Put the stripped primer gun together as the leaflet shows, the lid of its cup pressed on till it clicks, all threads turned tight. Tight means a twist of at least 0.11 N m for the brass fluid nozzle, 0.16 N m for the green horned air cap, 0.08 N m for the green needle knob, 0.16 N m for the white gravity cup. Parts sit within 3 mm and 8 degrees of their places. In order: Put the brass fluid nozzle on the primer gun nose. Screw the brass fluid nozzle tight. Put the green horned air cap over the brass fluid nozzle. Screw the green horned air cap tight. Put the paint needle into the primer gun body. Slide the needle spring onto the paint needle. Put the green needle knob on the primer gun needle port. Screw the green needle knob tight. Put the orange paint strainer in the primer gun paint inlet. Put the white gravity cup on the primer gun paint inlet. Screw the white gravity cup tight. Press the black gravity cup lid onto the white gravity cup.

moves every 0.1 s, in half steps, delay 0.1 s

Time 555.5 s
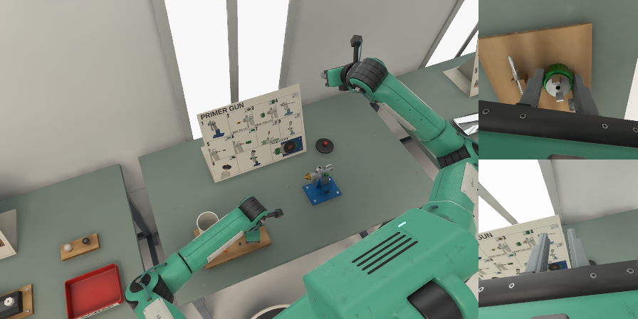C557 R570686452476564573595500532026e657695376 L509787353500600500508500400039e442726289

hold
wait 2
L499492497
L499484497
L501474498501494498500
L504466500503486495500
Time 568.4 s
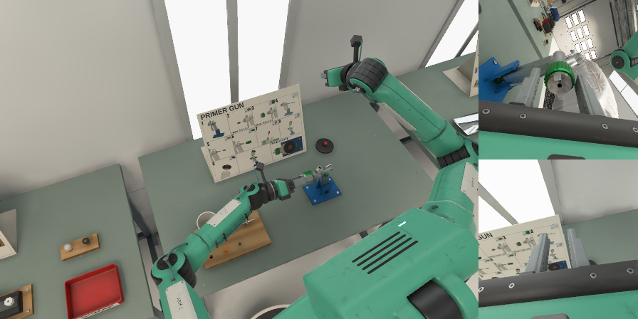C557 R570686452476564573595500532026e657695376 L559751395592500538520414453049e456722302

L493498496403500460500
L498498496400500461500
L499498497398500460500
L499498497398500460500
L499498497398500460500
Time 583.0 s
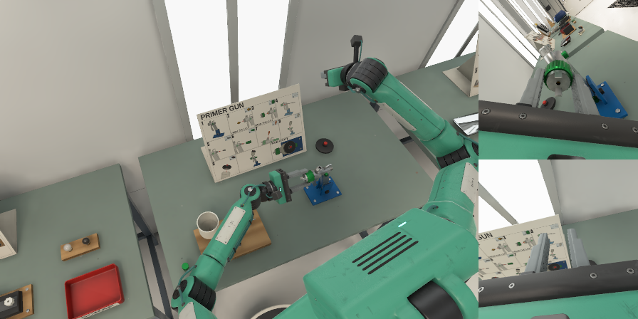C557 R570686452476564573595500532026e657695376 L558751395592500538525576440039e469741290

L499498497500500500509
hold
hold
L500496496480500491500
L503498495442500476500
L502498497415500467500
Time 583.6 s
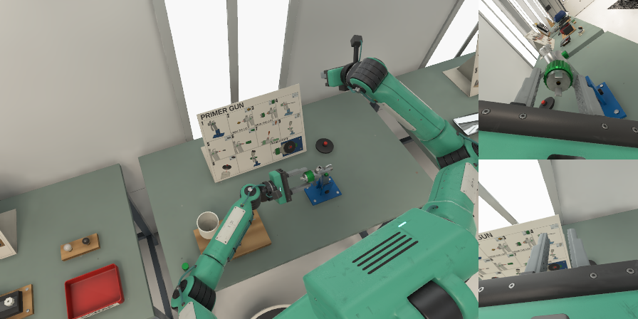C557 R570686452476564573595500532026e657695376 L559751395592500538528567432048e468740290

L501498498404500463500
L499498497402500462500
L499500495401500459500e480474519
L498498496403500460500
L499498497402500462500
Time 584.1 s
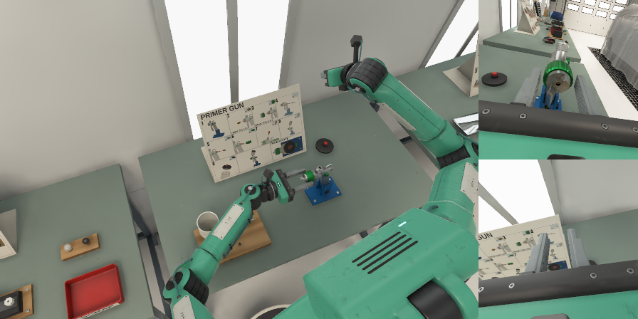C557 R570686452476564573595500532026e657695376 L559751395593500538537479410048e462734295

L500498496402500462500
L499498497402500462500
L499498497404500463500
L499498497402500462500
L498498496402498462500
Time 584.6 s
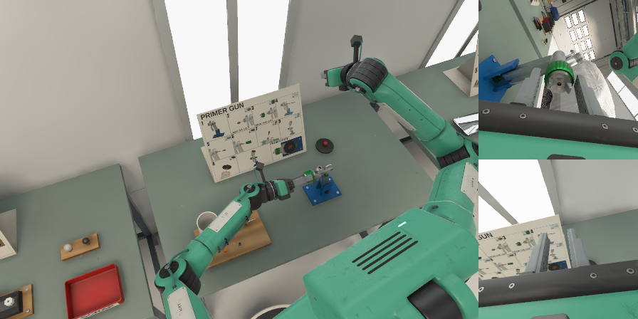C557 R570686452476564573595500532026e657695376 L559751395593500538514407466048e458727299

L498498496404498463500e490468522
L499498495403500460500
L500498496403500460500
L499500497404500463500
L499498497404500463500
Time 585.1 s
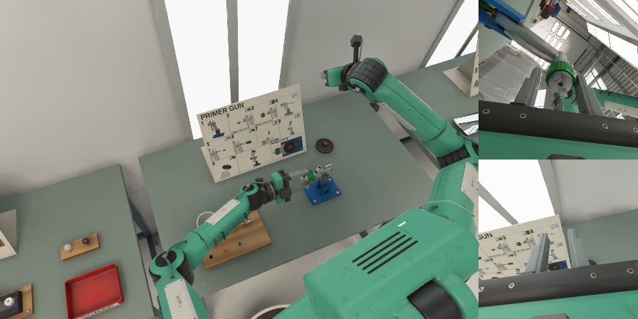C557 R570686452476564573595500532026e657695376 L559751395592500538478418552048e456719304

L499498497404500463500
L500498496402500462500e501462526
L499498497405500461500
L499498497403500460500
L499498497402500462500
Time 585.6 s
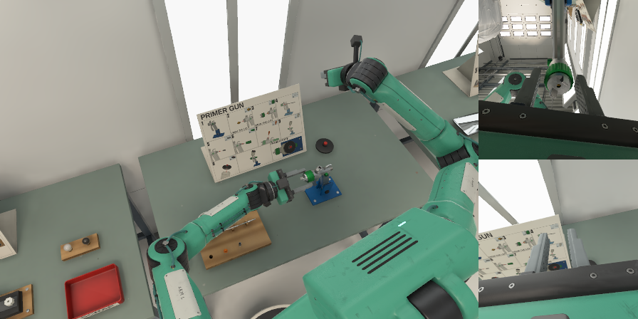C557 R570686452476564573595500532026e657695376 L559751395593500538462500593048e455711309

L498498496402500462500
L498498496402500462500
L500498496404500463500e510466522
L500496496403498460500
L499498497403498460500
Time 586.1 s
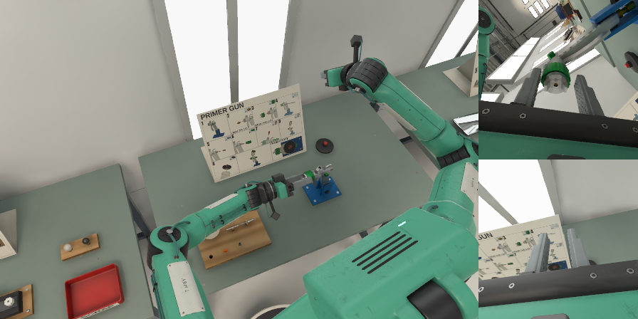C557 R570686452476564573595500532026e657695376 L559751395593500538479583552048e456702314

L499500497404500463500e518466522
L499496497402500462500
L499498497423500469500
L499500497462500485500
L499498497490500497500
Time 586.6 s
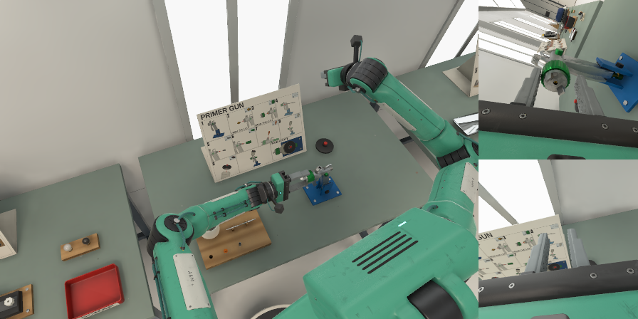C557 R570686452476564573595500532026e657695376 L559751395593500538509597477048e458696318

hold
hold
L500498496502500501460
L500498496502500501460
L500498496500500500460
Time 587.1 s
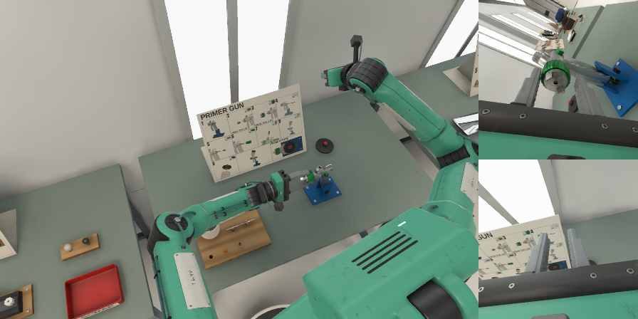C557 R570686452476564573595500532026e657695376 L559750395592500538510597476040e458696318

L501506494500500500490
L501506494507500504490
L501504494540500519490
L501504494578500533500e498520492
L501504494599502541500
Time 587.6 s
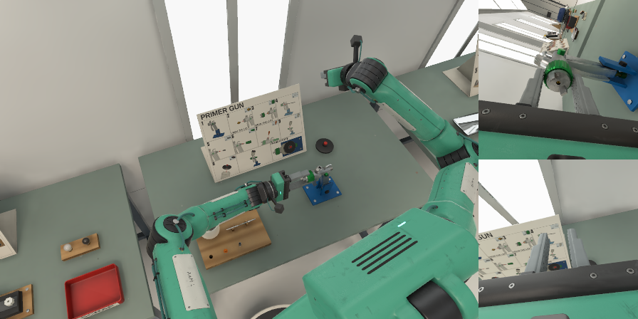C557 R570686452476564573595500532026e657695376 L559750395592500538499600505039e457698316

L501506494602502543500
L501506494602500543500
L501506494602500543500
L501506494602500543500e499532486
L501506494602502543500
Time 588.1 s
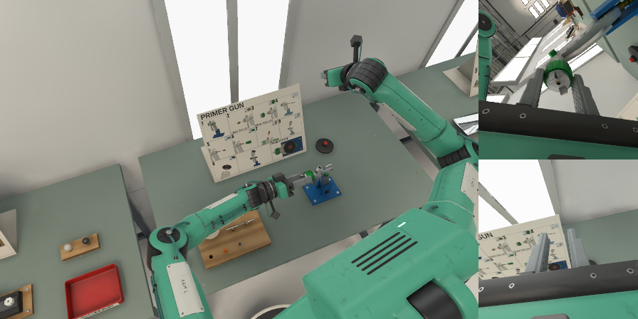C557 R570686452476564573595500532026e657695376 L559750395592500538467550580039e455706312

L503506495604502544500
L503506495602500543500
L502504497603500541500
L502504497603500541500
L502504497604500544500
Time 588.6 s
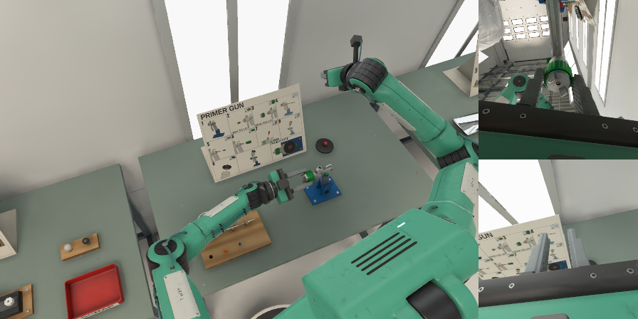C557 R570686452476564573595500532026e657695376 L559750395592499538466453582039e455715306

L502504497604500544500e510528487
L502504497605500542500
L502502497603500541500
L504502498603500541500
L504502498603500541500
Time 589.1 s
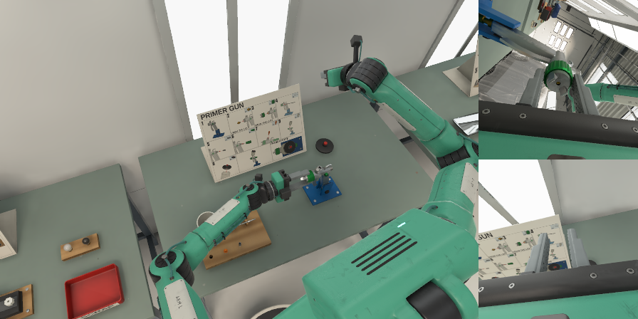C557 R570686452476564573595500532026e657695376 L559751395593500538497400507039e457723301

L504502498605500542500
L504500498603500541500
L504500498603500541500e520528486
L504500498602500540500
L504500498603500541500
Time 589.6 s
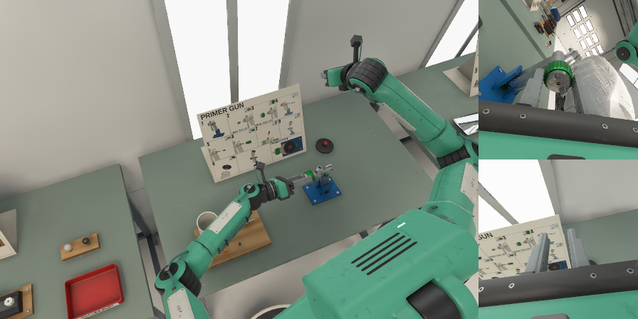C557 R570686452476564573595500532026e657695376 L559751395592501538531441425039e460731296

L504500498604502539500
L504498498604502539500
L504498498600500539500e527520490
L504498498579500532500
L504498498556500523500
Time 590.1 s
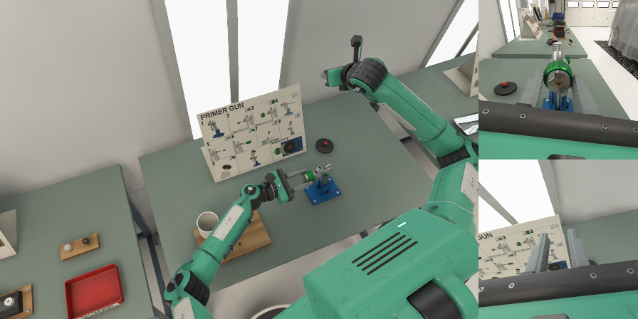C557 R570686452476564573595500532026e657695376 L559751395592500538536530412039e466737292

L504498498546500517500
L504498498542500515500
L504498498526500511500
hold
hold
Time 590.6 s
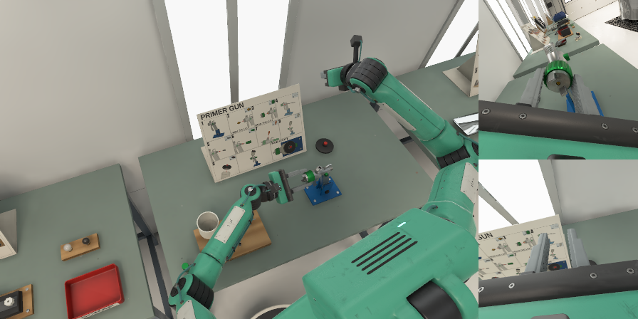C557 R570686452476564573595500532026e657695376 L559751395592500538532556423039e468739291

L499498497500500500500
hold
hold
hold
L499498497500500500510
L499498497500500500508
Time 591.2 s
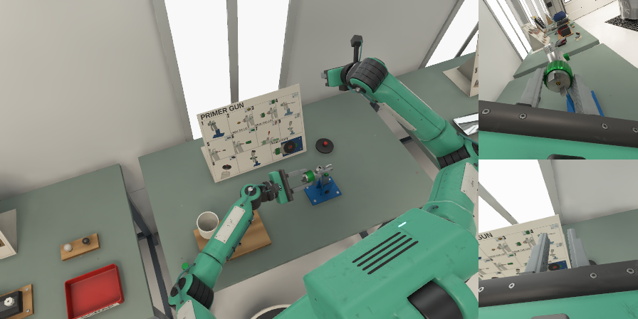C557 R570686452476564573595500532026e657695376 L559751395592500538532556423049e468739291

L500498496498500499500
L502498497477502491500
L502498497447502479500
L501496498429500471500
L499500497426498471500
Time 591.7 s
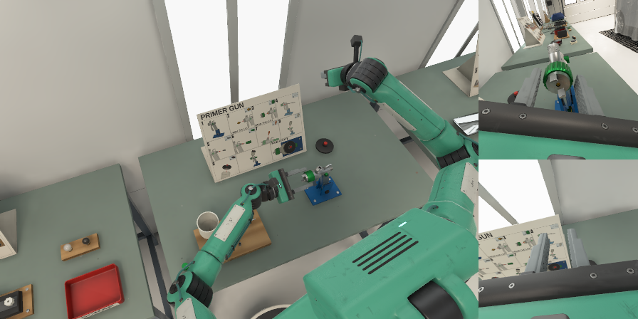C557 R570686452476564573595500532026e657695376 L559751395593500538537524410047e466737292

L499498497449500480500
hold
hold
L500498496500500500460
L500498496500500500460
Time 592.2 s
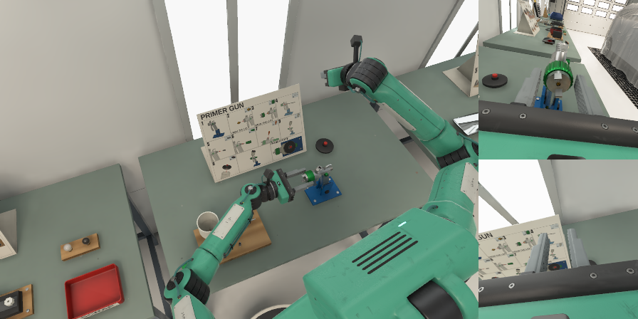C557 R570686452476564573595500532026e657695376 L559751395593500538538499407040e465736293

L499498497502500501460
hold
hold
L500498496523500509500
L500498496549500519500
L500498496564500525500
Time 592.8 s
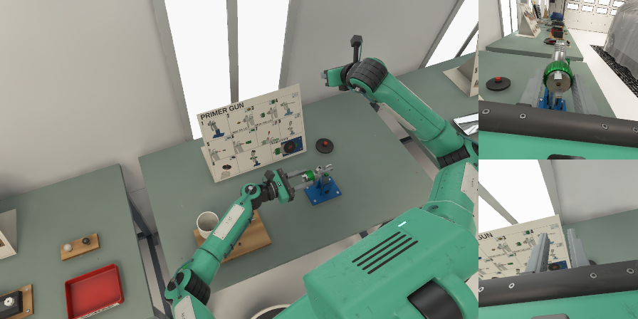C557 R570686452476564573595500532026e657695376 L559751395593500538537517409039e466737293

L500496496566500526500
L500496496547500518500
hold
hold
L500496496500502500514
